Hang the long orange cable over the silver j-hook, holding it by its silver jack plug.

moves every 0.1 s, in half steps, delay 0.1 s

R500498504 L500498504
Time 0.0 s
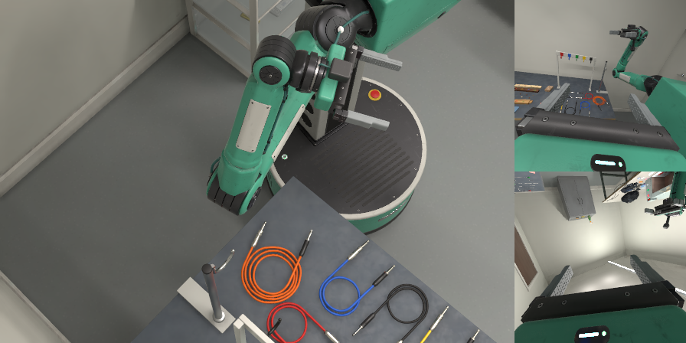C566 R559779406596514475526495596110e485858398 L653803457421513440439498579110e716882519

R498504505499498503500
R496512504497498504495
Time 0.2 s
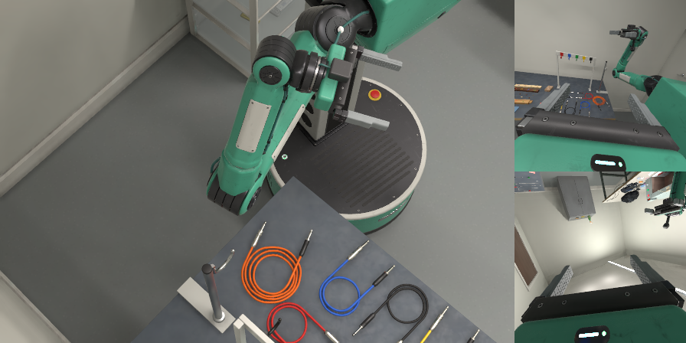C566 R559779406596515476525495597110e485858398 L653803457421513440439498579110e716882519

R493526504495496507500
R487542504493492512495
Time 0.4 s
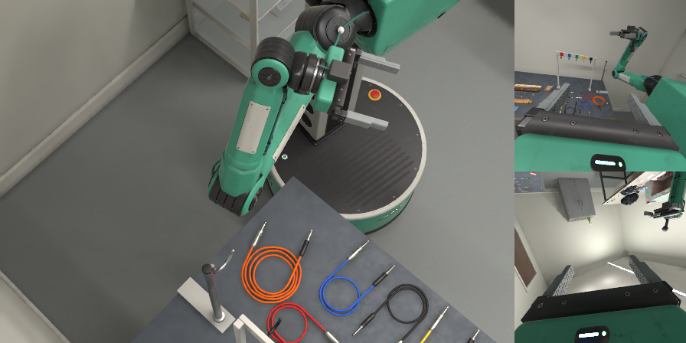C566 R558783406596518477523498597100e486860397 L653803457421513440439498579110e716882519

R479562504490488521500
R475578503488484526493
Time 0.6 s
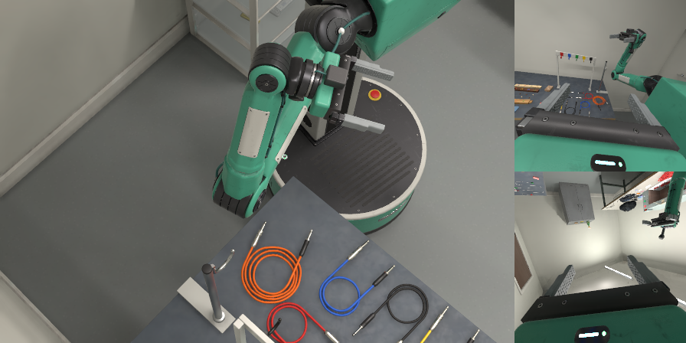C566 R556789406595522480520502598100e489865398 L653803457421513440439498579110e716882519

R472586503486484527500e491556531
R470592503486484529495e457554553
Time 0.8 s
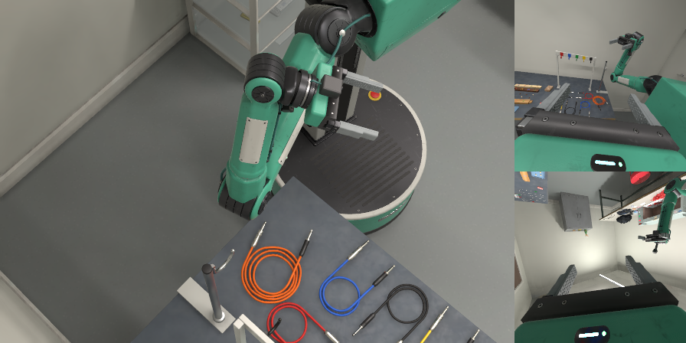C566 R553798406594531485513509599093e489872401 L653803456421513440439498579110e716882519

R467594505484482530500e446548562
R466592503484482530494e445544565
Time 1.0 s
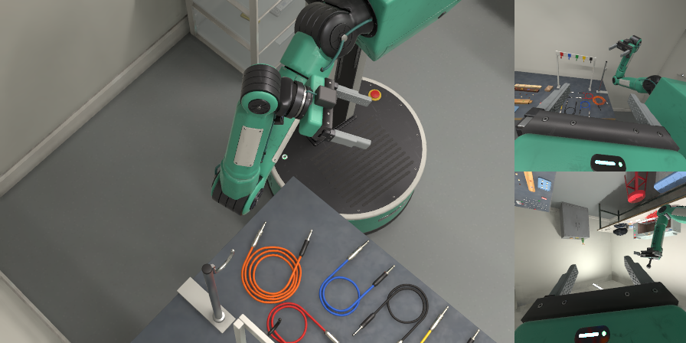C566 R549809406591540489505516599088e483877408 L653803457421513440439498579110e716882519

R468592503486482529500e447536569
R468594503486482531493e447532573
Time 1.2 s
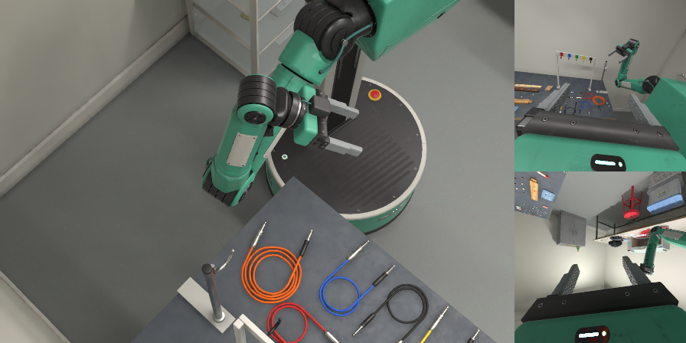C566 R545819406587549493496522598082e478882415 L653803457421513440439498579110e716882519

R467594501486482531500e448526575
R465592502484484530494e449520577
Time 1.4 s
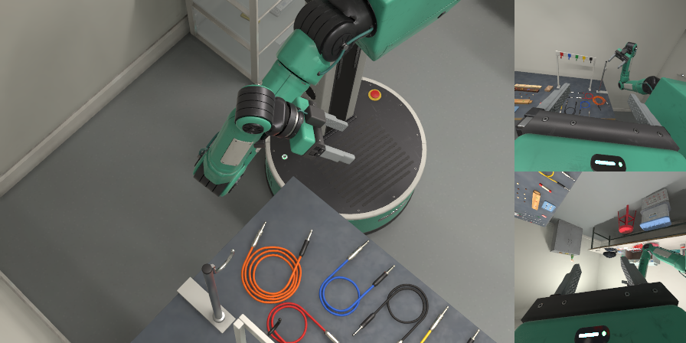C566 R542830406581559496486526596075e472885424 L653803457421513440439498579110e716882519

R465590502484484530500e447512578
R465592502486482529494e447504582
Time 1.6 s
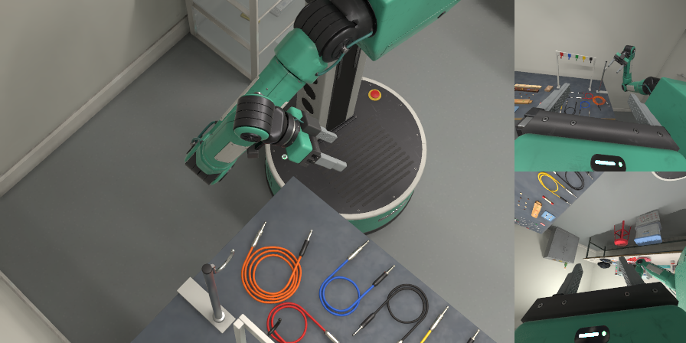C566 R538840406574567497477530593069e467887432 L653803457421513440439498579110e716882519

R465592502486482529500e448496584
R464592500484482530494e448488584
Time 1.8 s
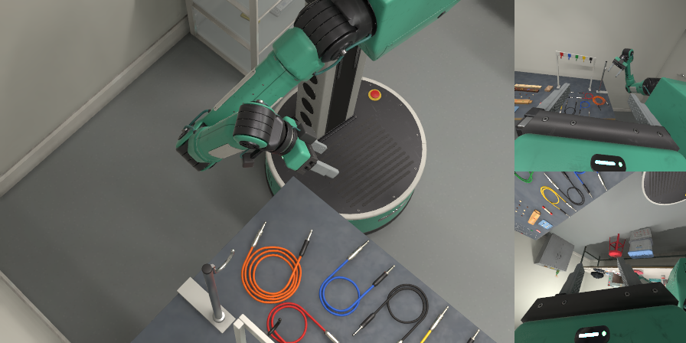C566 R534851406567574498468532589063e461888442 L653803457421513440439498579110e716882519

R462590499484482530500e448476584
R462590499486484529494e448466584
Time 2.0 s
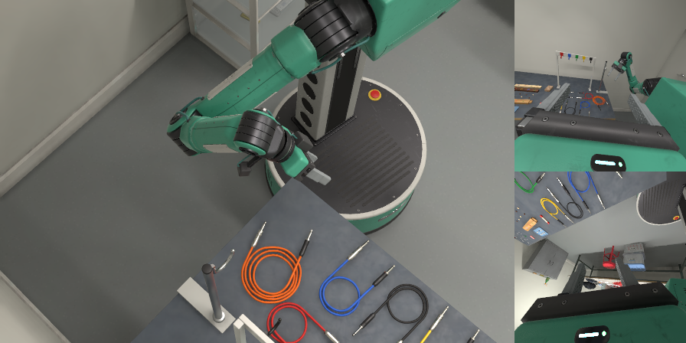C566 R530861405558581498458533585057e456886452 L653803457421513440439498579110e716882519

R463590498486484529500e449456581
R462590496484482530494e464464567
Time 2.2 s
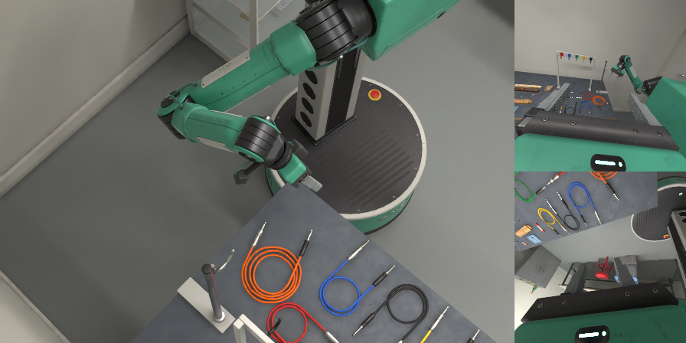C566 R526871405550587497449532580051e450881461 L653803457421513440439498579110e716882519

R459592494484482530500e483486555
R458590492483484529494e494500547
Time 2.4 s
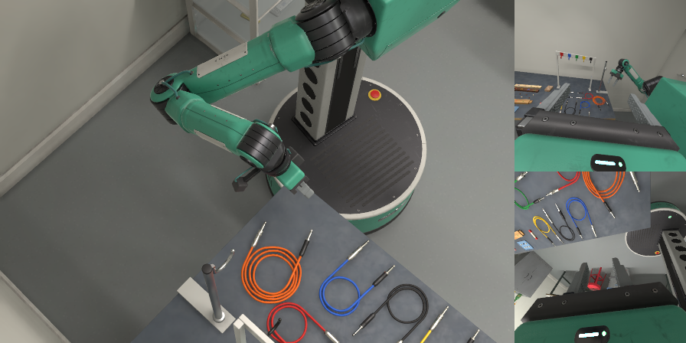C566 R521882404540592495440530574045e448879467 L653803457421513440439498579110e716882519

R458590492484482530500
R459588494486482529495
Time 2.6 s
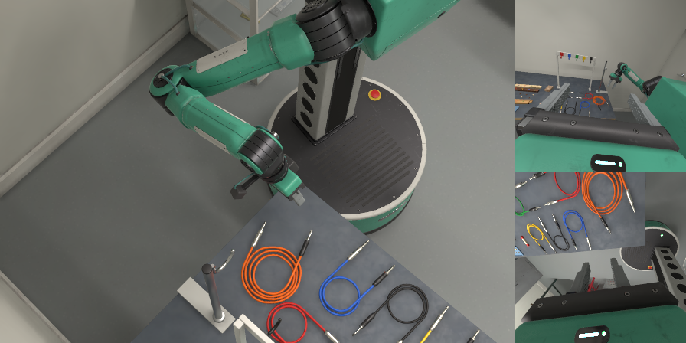C566 R516892403530595492432527568039e448880473 L653803457421513440439498579110e716882519

R462588495485484528500
R462588496483484529496
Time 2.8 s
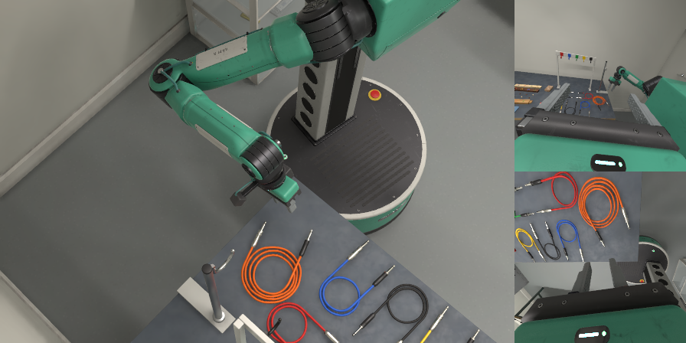C566 R512902402520597488425523562034e447879478 L653803457421513440439498579110e716882519

R462586501484482530500e505510542
R463586503484482530500e512520543
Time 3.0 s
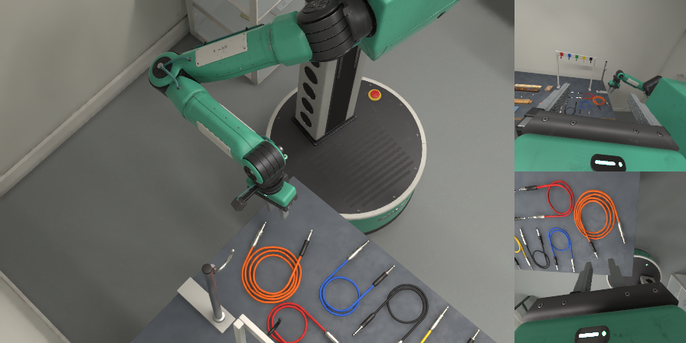C566 R508912402510598483418518555030e448880483 L653803457421513440439498579110e716882519

R466582503485484528500e512518543
R468578503485484528500e520528546
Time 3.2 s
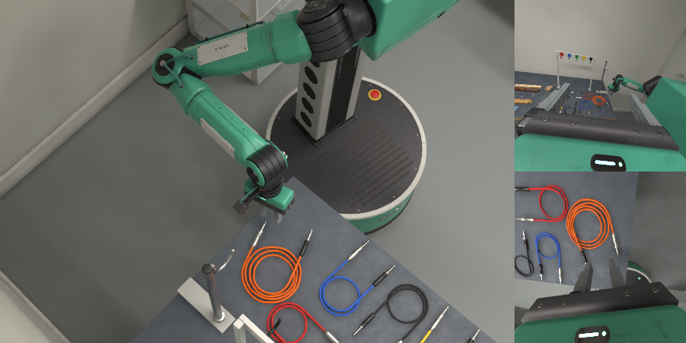C566 R504922402501598478413512549030e449882488 L653803457421513440439498579110e716882519

R472568503487486524500e519524538
R478554504489488519500e508506525
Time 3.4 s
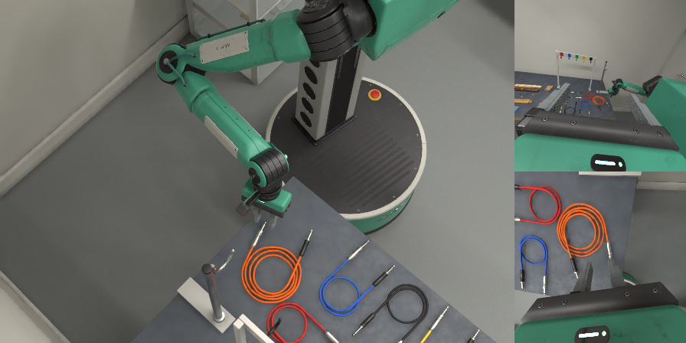C566 R501930402493596473410506543030e451885492 L653803457421513440439498579110e716882519

R484540504492492515500e502500517
R488526504494494510500
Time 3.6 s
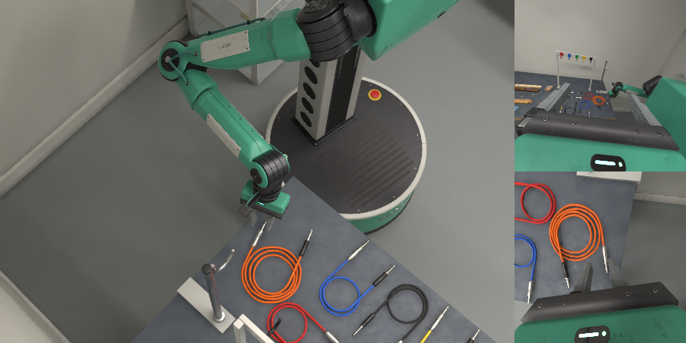C566 R499934402488595470408501540030e451885494 L653803457421513440439498579110e716882519

R495512503
hold
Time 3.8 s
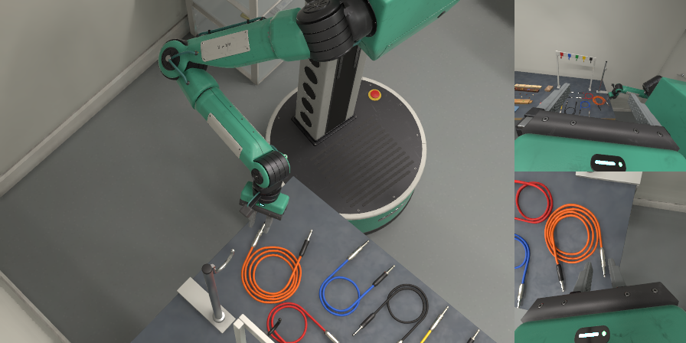C566 R498936402487594469408500538030e451884495 L653803457421513440439498579110e716882519

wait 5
R499496503
hold
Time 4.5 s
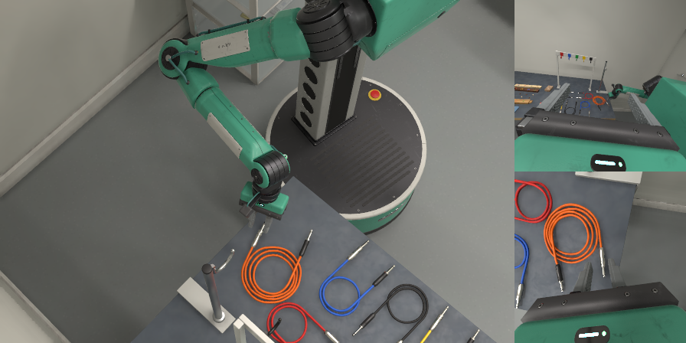C566 R498936402487594469408501539030e451884495 L653803457421513440439498579110e716882519

hold
R501500502498500501497
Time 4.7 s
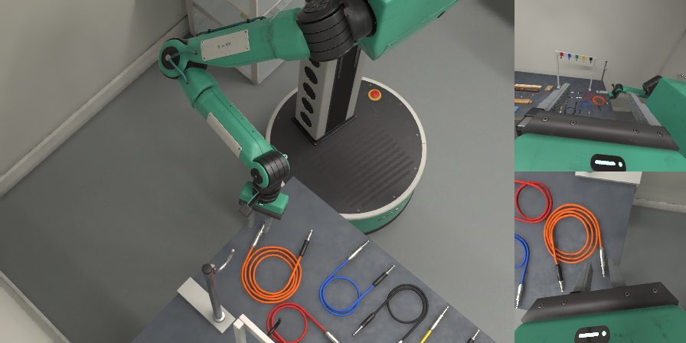C566 R498936402487594469408500538030e451884495 L653803457421513440439498579110e716882519

R499508503498502501497
R499518503500504500497
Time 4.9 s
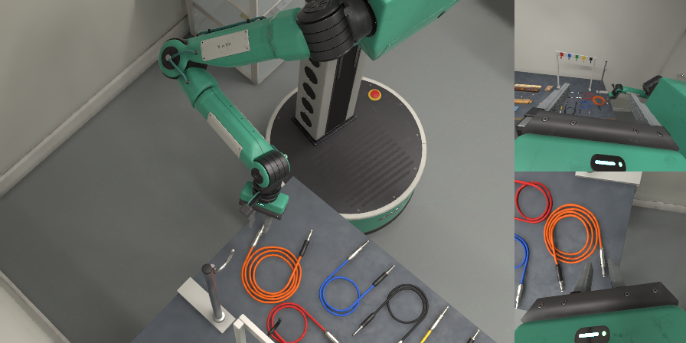C566 R498937402487594468408500539027e452885496 L653803457421513440439498579110e716882519

R497532504500506500500
R496544504500508500500
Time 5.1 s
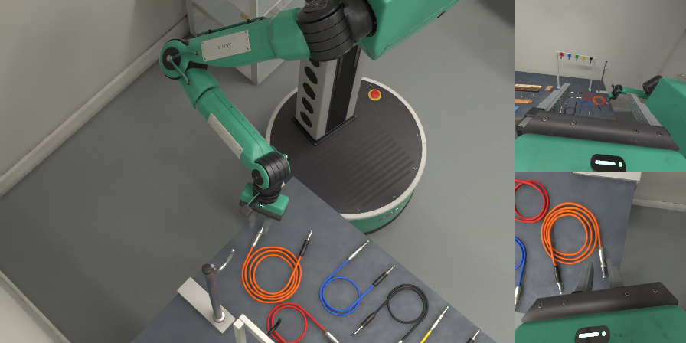C566 R498940402486594468409500541026e453886496 L653803457421513440439498579110e716882519

R496548502500508500500
R496544500500506500500
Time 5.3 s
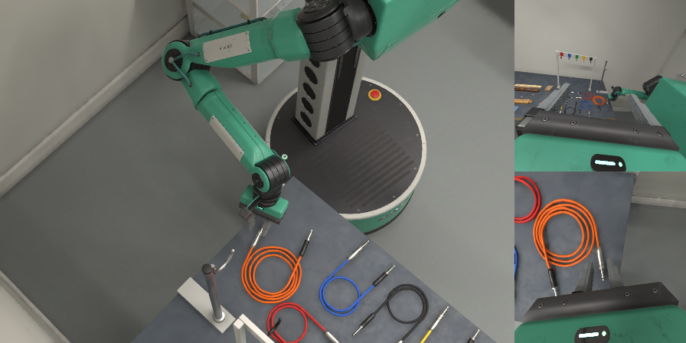C566 R497946402485594469410500544026e454888496 L653803457421513440439498579110e716882519

R496536497500504500500e513520498
R496526496e510516497
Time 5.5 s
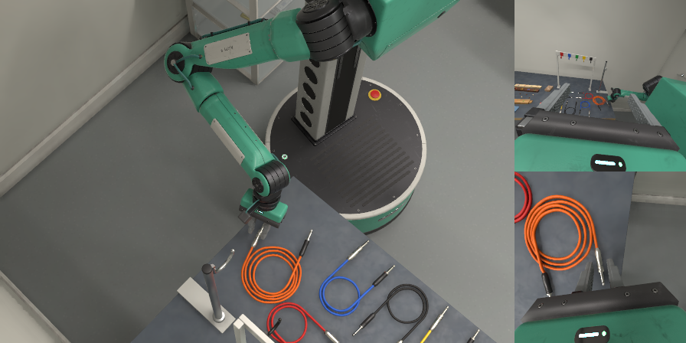C566 R497950402485594469411500545026e455890496 L653803457421513440439498579110e716882519

R496518496e507508496
R498510496
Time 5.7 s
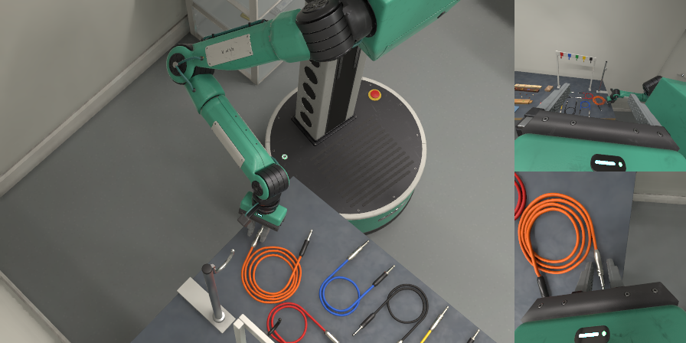C566 R496953401485594470411500546026e456891496 L653803457421513440439498579110e716882519

hold
hold
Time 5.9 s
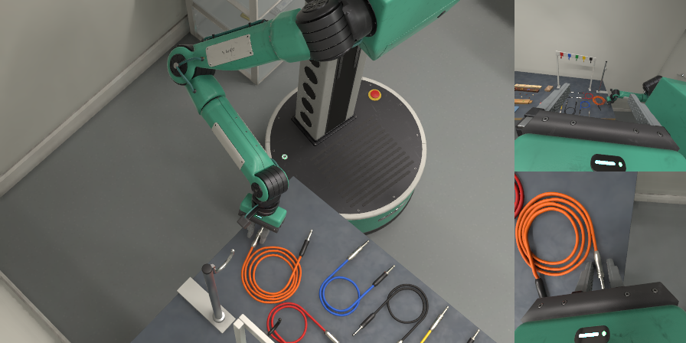C566 R496953401485594470411500546026e456891496 L653803457421513440439498579110e716882519

R499498503500500500474
R499498503
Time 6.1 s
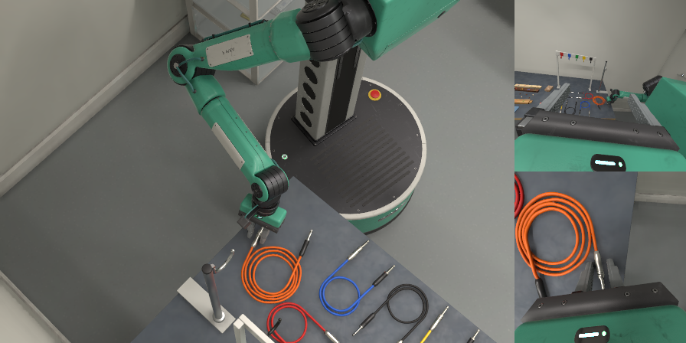C566 R496953401485594470411500546015e456891496 L653803457421513440439498579110e716882519

hold
hold
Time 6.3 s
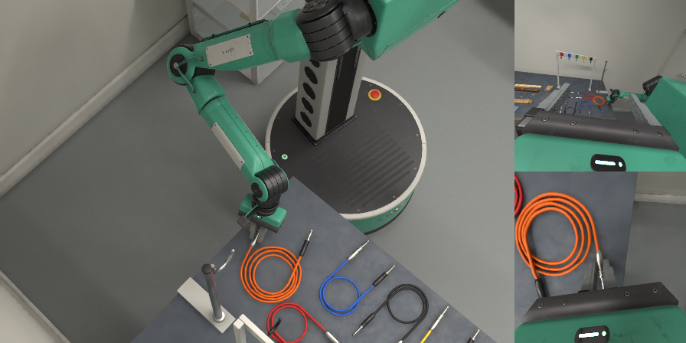C566 R496953401485594470411500545012e456891496 L653803457421513440439498579110e716882519

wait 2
R500488500
R501478497498498501500
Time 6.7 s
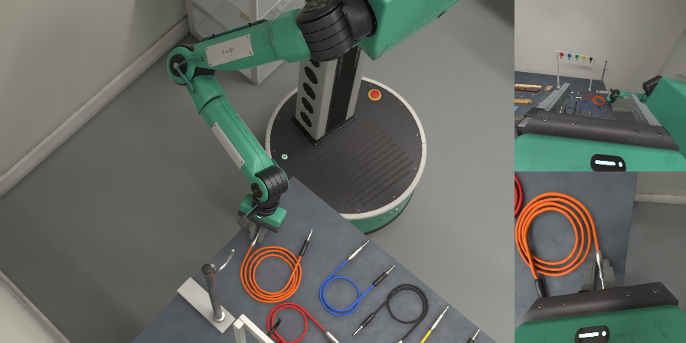C566 R496953401485594470411500545012e456891496 L653803457421513440439498579110e716882519

R502462495498496501500
R504446494500496500500
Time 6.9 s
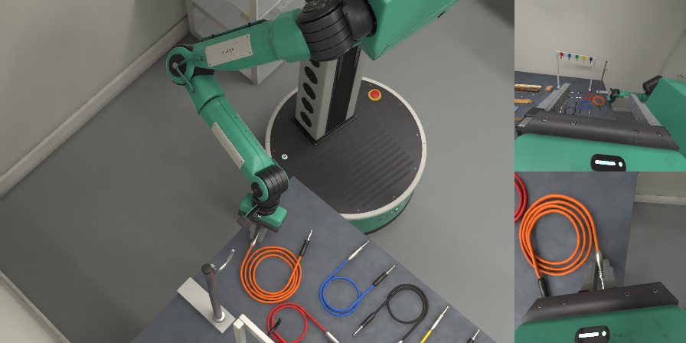C566 R496950400485594469410500545012e455889495 L653803457421513440439498579110e716882519

R504426489500494500500e484482481
R505412487498492501500e482480478
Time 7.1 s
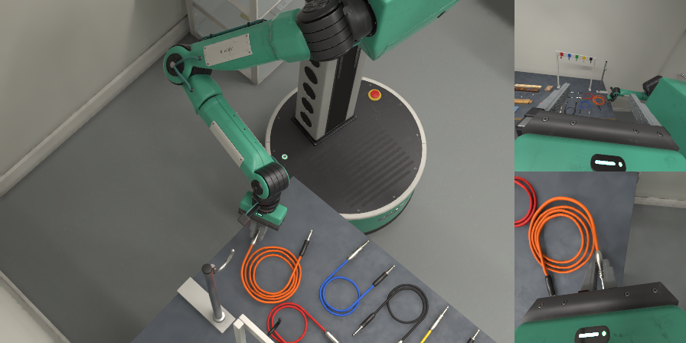C566 R497944399485594469410500543012e453887493 L653803457421513440439498579110e716882519

R504402485498492501500e480476470
R504400485498492501500e480476465
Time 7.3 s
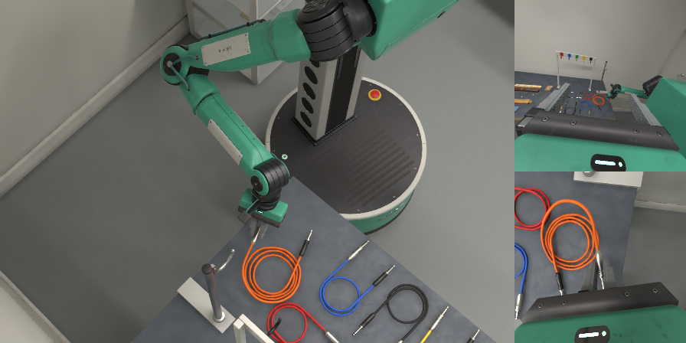C566 R497933397486594467408500540012e451884490 L653803457421513440439498579110e716882519

R505398482498490501500e483476461
R505398482498490501500e486478458
